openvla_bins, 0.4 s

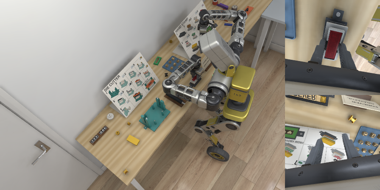R 474 -452 1828, 18 53 83, -27 84 -48, 44. L 410 -138 1826, 18 53 83, 75 47 -46, 32. Base. Camera 1576, -18 -53 -83

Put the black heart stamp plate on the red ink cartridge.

128 128 128 128 128 128 102 126 123 120 128 128 128 87 128 128 128
